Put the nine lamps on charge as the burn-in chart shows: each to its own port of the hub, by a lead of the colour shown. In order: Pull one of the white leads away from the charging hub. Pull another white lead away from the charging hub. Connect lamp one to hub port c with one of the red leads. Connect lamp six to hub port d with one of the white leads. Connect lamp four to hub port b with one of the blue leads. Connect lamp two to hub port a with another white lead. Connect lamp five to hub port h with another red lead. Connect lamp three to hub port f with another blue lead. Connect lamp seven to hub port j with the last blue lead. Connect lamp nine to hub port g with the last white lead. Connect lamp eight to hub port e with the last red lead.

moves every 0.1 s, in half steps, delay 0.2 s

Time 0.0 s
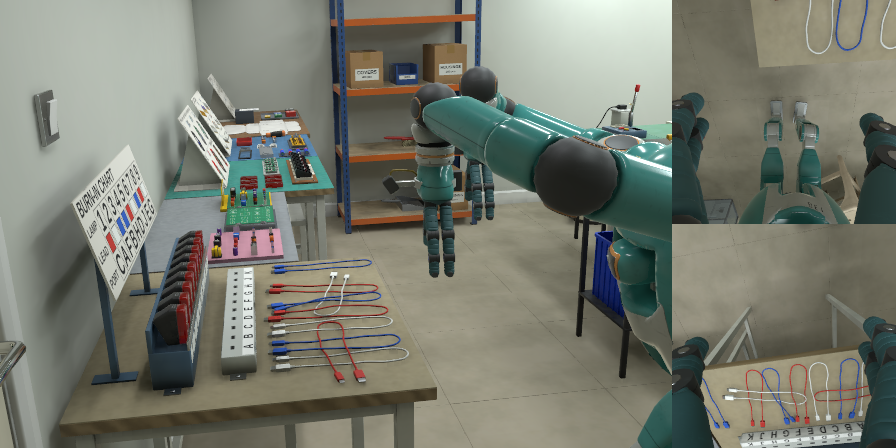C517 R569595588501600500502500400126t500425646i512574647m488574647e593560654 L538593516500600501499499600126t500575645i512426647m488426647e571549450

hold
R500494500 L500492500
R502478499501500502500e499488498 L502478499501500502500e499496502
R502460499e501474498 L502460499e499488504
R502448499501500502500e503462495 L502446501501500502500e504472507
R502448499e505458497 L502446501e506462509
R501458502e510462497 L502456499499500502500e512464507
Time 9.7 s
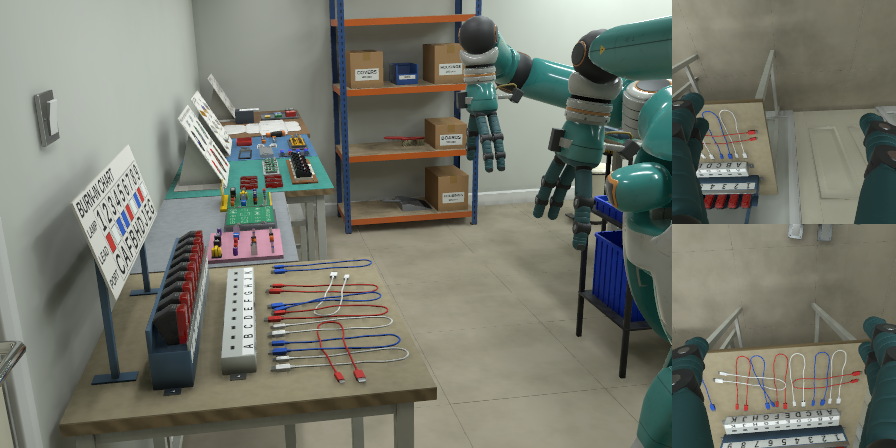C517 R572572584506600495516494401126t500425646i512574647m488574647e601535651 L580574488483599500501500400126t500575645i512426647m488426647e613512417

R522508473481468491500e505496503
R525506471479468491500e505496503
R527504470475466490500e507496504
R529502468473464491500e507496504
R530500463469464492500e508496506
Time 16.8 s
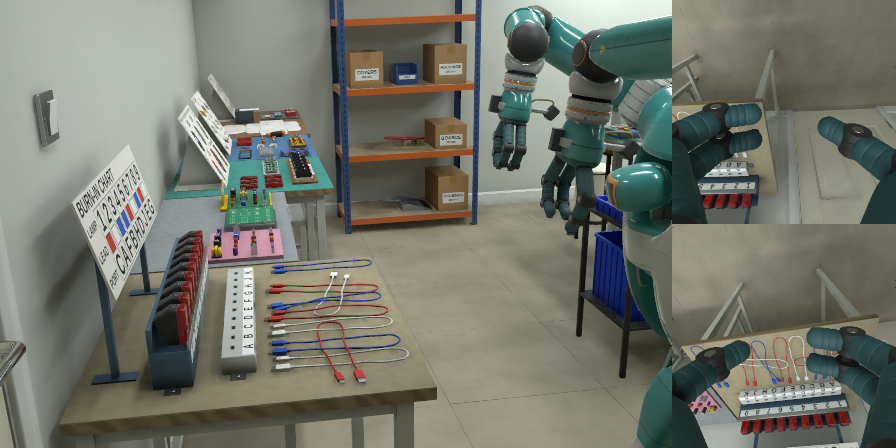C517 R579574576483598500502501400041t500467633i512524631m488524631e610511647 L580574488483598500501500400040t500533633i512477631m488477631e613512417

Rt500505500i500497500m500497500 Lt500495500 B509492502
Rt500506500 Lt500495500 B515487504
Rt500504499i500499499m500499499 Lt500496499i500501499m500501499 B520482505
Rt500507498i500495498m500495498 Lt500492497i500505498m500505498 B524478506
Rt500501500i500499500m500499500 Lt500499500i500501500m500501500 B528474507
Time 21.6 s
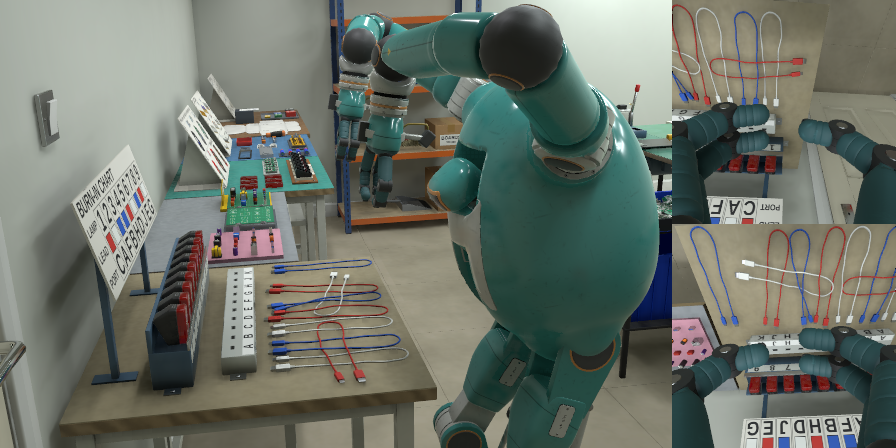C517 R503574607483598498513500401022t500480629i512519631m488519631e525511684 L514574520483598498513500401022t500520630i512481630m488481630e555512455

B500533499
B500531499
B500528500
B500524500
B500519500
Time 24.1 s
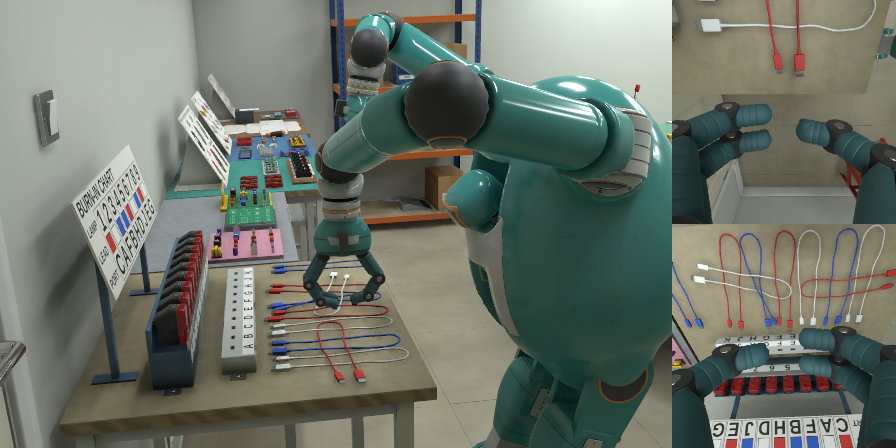C517 R507574581483598498513501401022t500480629i512519631m488519631e529511656 L500613506500600498600501510018t500518629i512483631m488483631e532526444

L487570508502486500500e479542519
L491562505500490500500
L494544503500494500500
L498524502
hold
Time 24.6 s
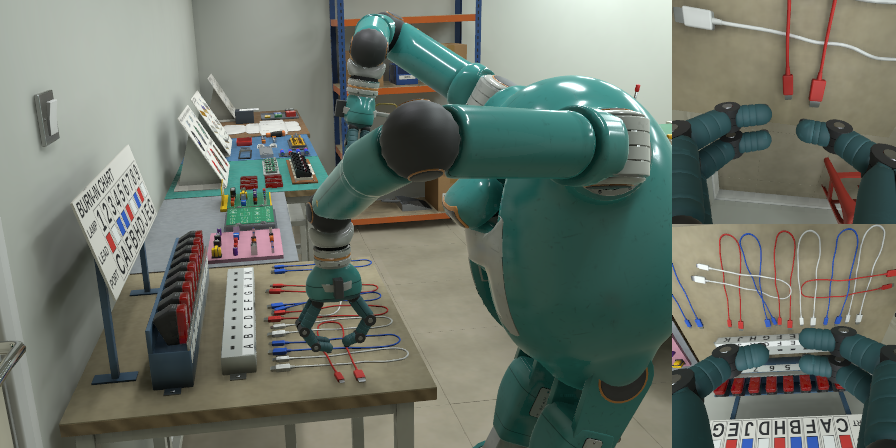C517 R507574581483598498513501401022t500480629i512519631m488519631e529511656 L497632509501600498597500523018t500518629i512483631m488483631e525537450

hold
hold
L501512504502498498500
L501526510503496494500
L500534512501494492500
L498536512501494492500
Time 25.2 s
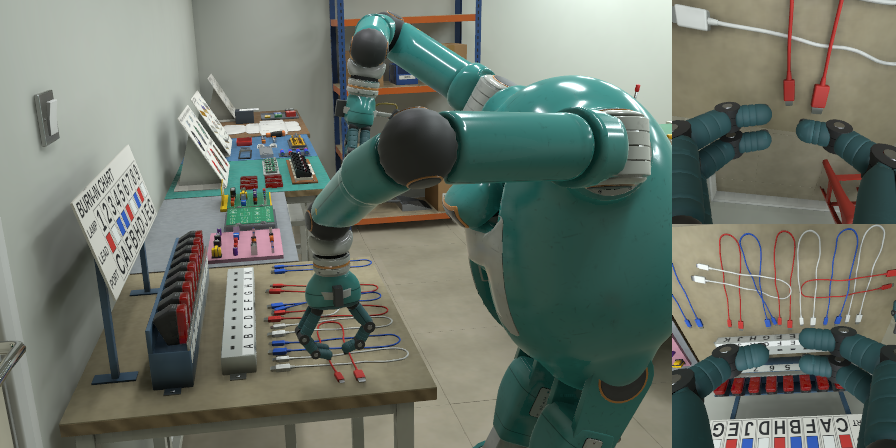C517 R507574581483598498513501401022t500480629i512519631m488519631e529511656 L496634509501600498597500524018t500518629i512483631m488483631e525540451

L498532512503494492500
L499524508503496494500
L499514504
hold
hold
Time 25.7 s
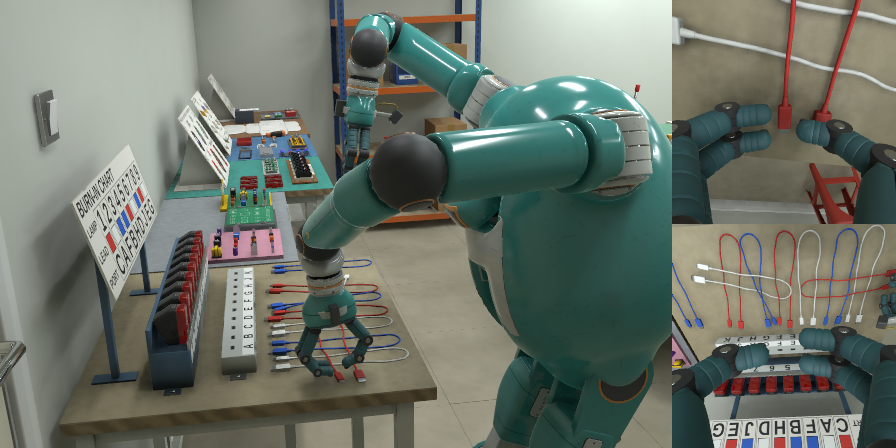C517 R507574581483598498513501401022t500480629i512519631m488519631e529511656 L497644512509600501595491529018t500518629i512483631m488483631e522547455

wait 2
L500502500
L500506500
L500508500
L500508500
L500508500
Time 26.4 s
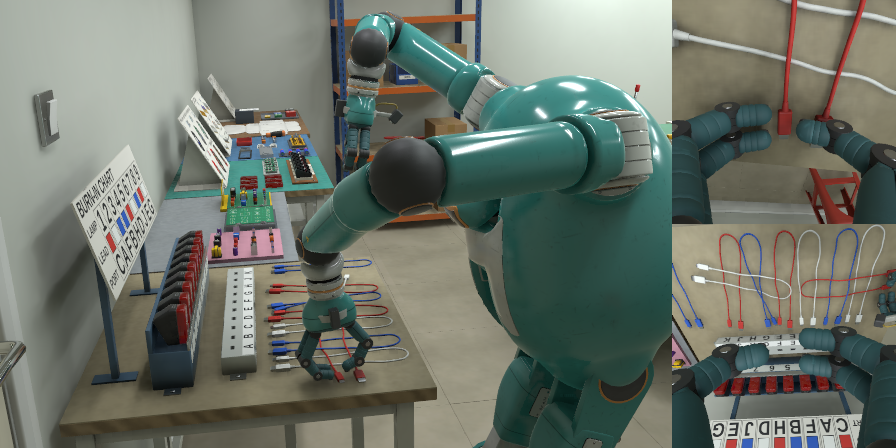C517 R507574581483598498513501401022t500480629i512519631m488519631e529511656 L497645512509600501595491529018t500518629i512483631m488483631e522548455

L500508500
L500508500
L500508500
L500500500
Lt500501501
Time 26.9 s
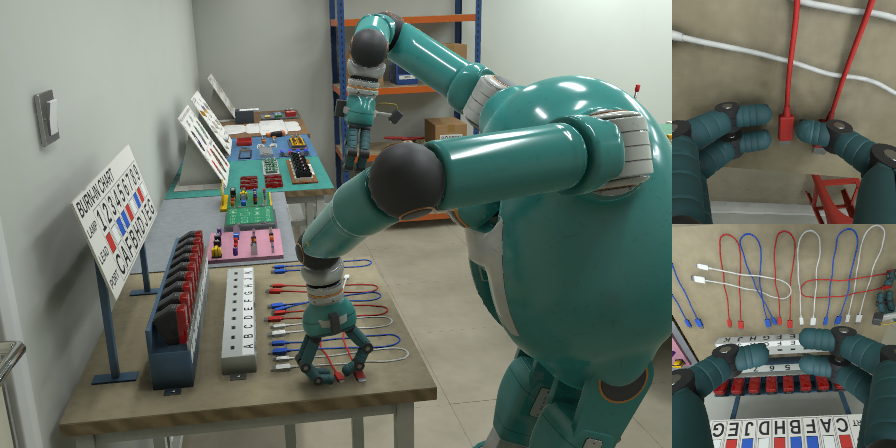C517 R507574581483598498513501401022t500480629i512519631m488519631e529511656 L496647512509600501595491529018t500518629i512483631m488483631e522550455

hold
hold
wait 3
L500498500500500498500t500501501
L492498499500502498500
L482500498500506500500
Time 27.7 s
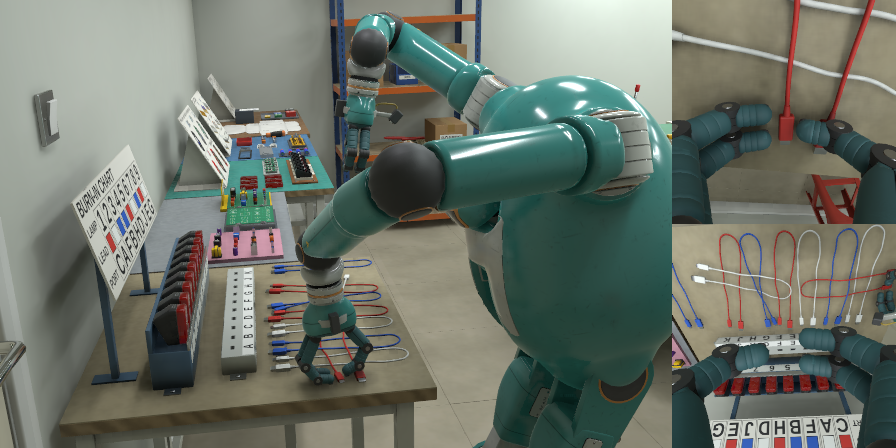C517 R507574581483598498513501401022t500480629i512519631m488519631e529511656 L496647512509600501595491529018t500518629i512483631m488483631e522550455

L470500496500510500500t500500499
L460500495500514500500
L457500492500514500500
L459500493500514500500
L466500496500512500500
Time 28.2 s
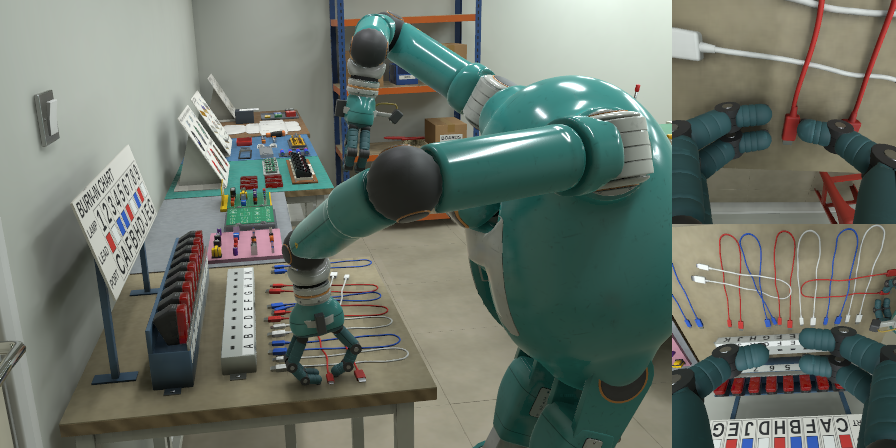C517 R507574581483598498513501401022t500480629i512519631m488519631e529511656 L490646511510600501597491522019t500519630i512483631m488483631e521551457

L478500497500508500500
L490496499500504500500
L500486502500504500500
L499472506500510500500
L499464510502518502500
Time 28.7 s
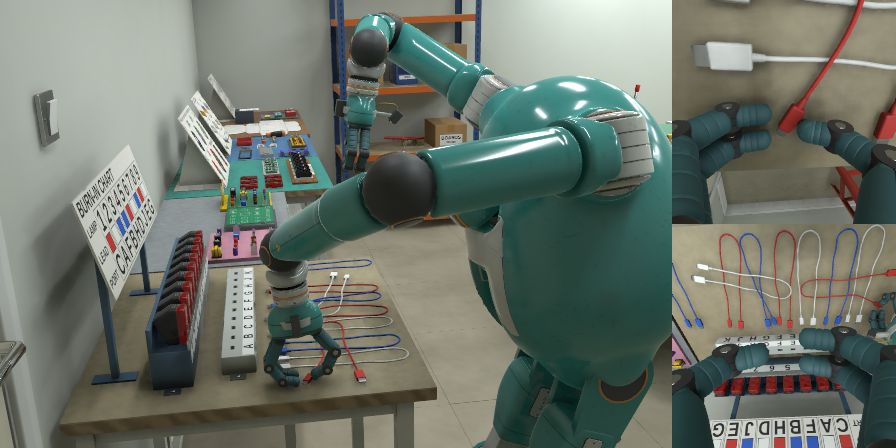C517 R507574581483598498513501401022t500480629i512519631m488519631e529511656 L483646510510599500599490513019t500519629i512483631m488483631e520554460

L498462516504530503500e499474504
L495464520504540503500e497476510
L495474526504550503500e494488513
L498488530504558501500e494500517
L495492536506570503500e493502521
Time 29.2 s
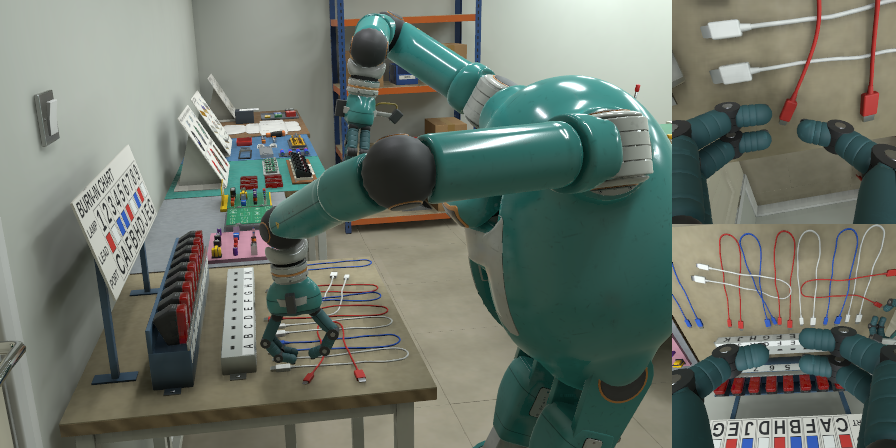C517 R507574581483598498513501401022t500480629i512519631m488519631e529511656 L482637514508600500599492490019t500519629i512483631m488483631e520548460

L495492542505582505500e493502525
L496496546505588505500e490506529
L496496546505588505500e490506529
L496496544503586504500e492504529
L497496542501580504500e494504529
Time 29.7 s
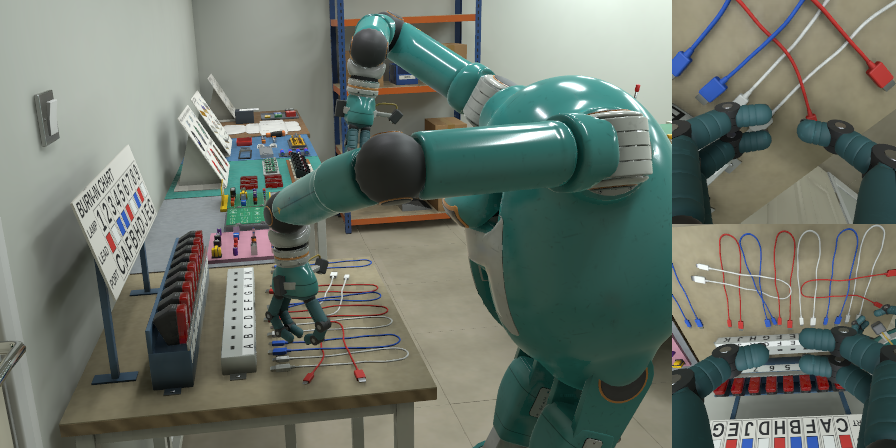C517 R507574581483598498513501401022t500480629i512519631m488519631e529511656 L481634524505600499569496428019t500519629i512483631m488483631e518548467

L498498534501566504500e495504524
L499500524502550502500e496504518
L498500514500528502500
hold
hold
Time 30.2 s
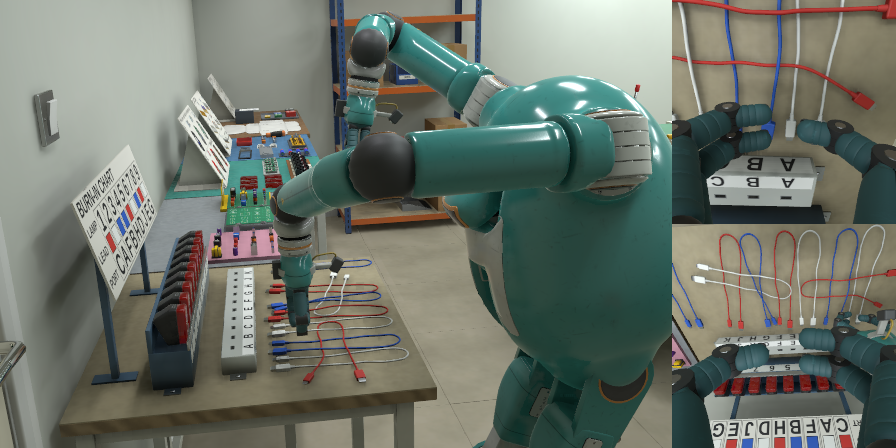C517 R507574581483598498513501401022t500480629i512519631m488519631e529511656 L480634534501600500509500400019t500519629i512483631m488483631e516550474

hold
L498514502t500499499i500501499m500501499
L496530503t500496498i500503498m500503498
L495542505t500498499i500502499m500502499
L495544505t500496499i500503499m500503499
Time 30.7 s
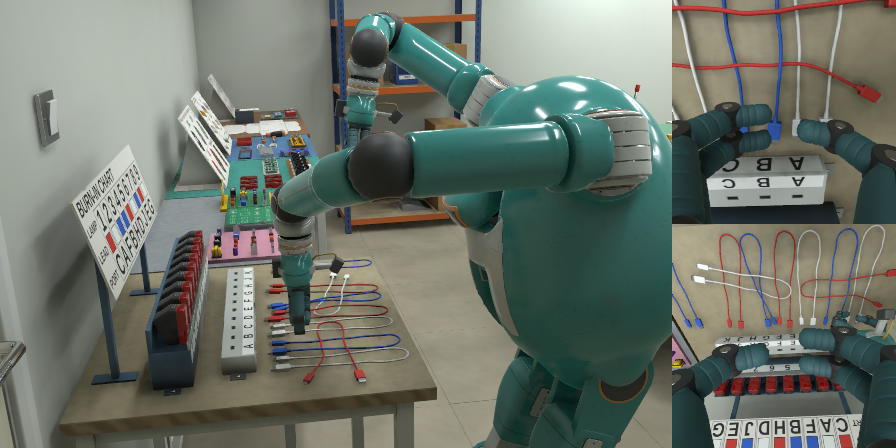C517 R507574581483598498513501401022t500480629i512519631m488519631e529511656 L480635535500600499505499400018t500518629i512483631m488483631e516550475

L497540506t500501502i500499501m500499501
L498532504i500499501m500499501
L498516502
hold
hold
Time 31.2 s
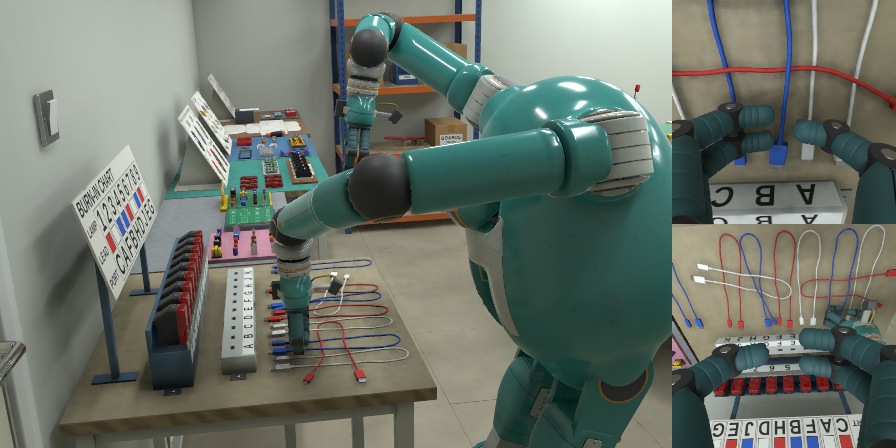C517 R507574581483598498513501401022t500480629i512519631m488519631e529511656 L479645536500600499505499400014t500516629i512485630m488485630e516558478

hold
L500502500
L500504500
L500508502
L500508502
L500508500
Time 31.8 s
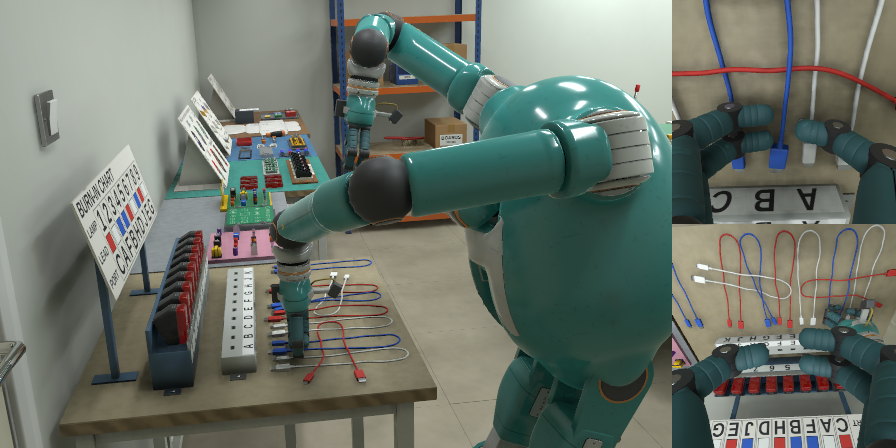C517 R507574581483598498513501401022t500480629i512519631m488519631e529511656 L479646536500600499505499400015t500517630i512485630m488484630e516558479

L500510500
L500500500
hold
hold
hold
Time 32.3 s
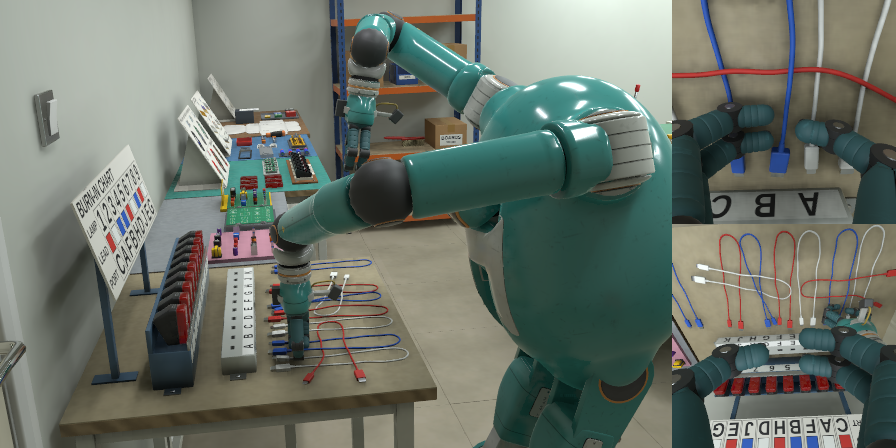C517 R507574581483598498513501401022t500480629i512519631m488519631e529511656 L479647536500600499505499400016t500517629i512485630m488485630e516559479

hold
hold
L500502500t500495500i500504500m500504500
L500504500i500505500m500505500
Lt500495500
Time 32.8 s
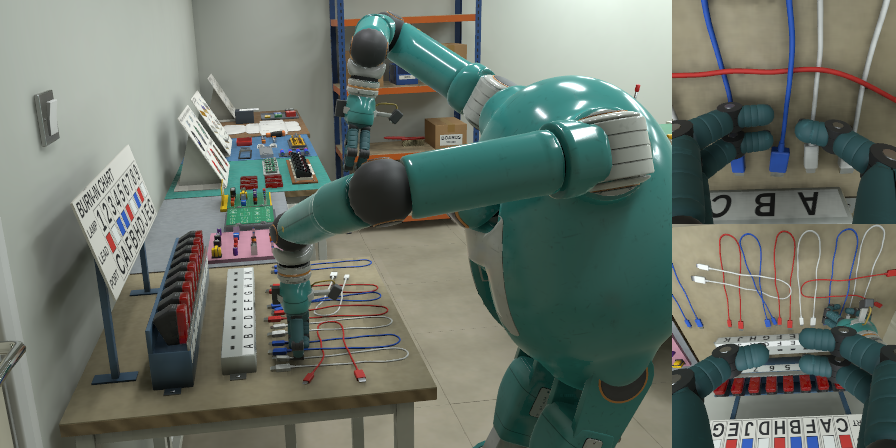C517 R507574581483598498513501401022t500480629i512519631m488519631e529511656 L479647536500600499505499400016t500517629i512485630m488484630e516559479

Lt500496500i500505500m500505500
Lt500496500i500505500m500505500
hold
Lt500496500i500505500m500505500
Lt500496500i500505500m500505500
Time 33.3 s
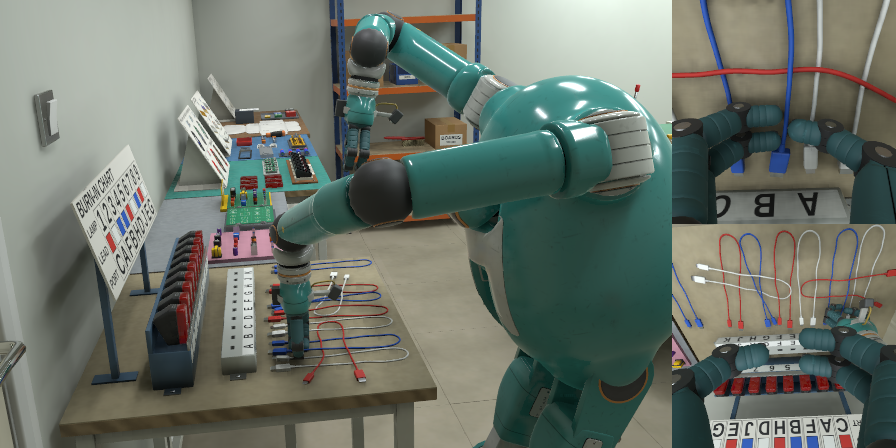C517 R507574581483598498513501401022t500480629i512519631m488519631e529511656 L479647536500600499505499400003t500511629i512491630m488491630e516559479

Lt500496500i500505500m500505500
Lt500501500i500505500m500505500
Lt500499499i500501499m500501499
Lt500497498i500502498m500502498
Lt500494497i500503498m500503498
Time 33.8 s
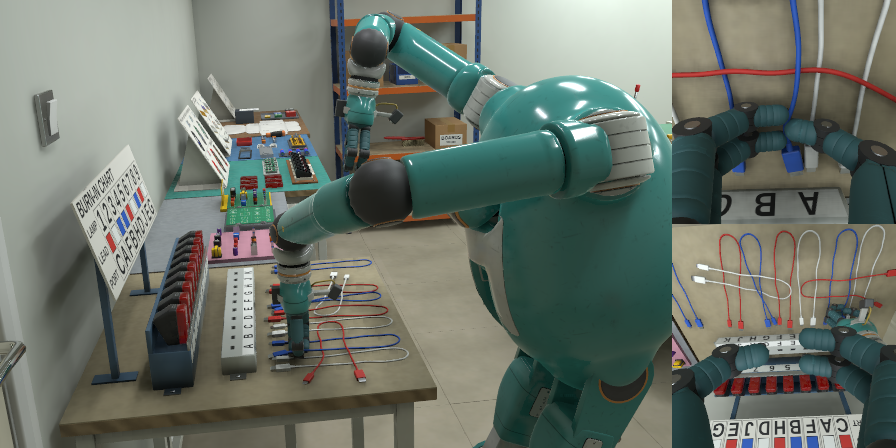C517 R507574581483598498513501401022t500480629i512519631m488519631e529511656 L479647536500600499505499400000t500509630i512495631m488495631e516559479

L500494500t500493497i500504498m500504498
L500484500502502500500
L498476500i500504498
L500478498502498498500
L506482489500484498500
